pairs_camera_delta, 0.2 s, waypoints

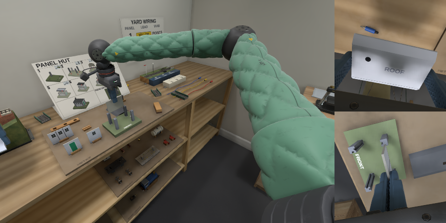R -244 -55 680, 2 81 59, -74 -39 56, 2. L -516 109 404, 12 88 46, 68 -41 61, 105. Camera 481, 1 -83 -56

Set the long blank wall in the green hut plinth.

R: position x=+0 y=+3 z=+1 rotation rx=-0.3 ry=-0.1 rz=+0.2 grip=-2 | L: position x=+0 y=+0 z=+0 grip=-10
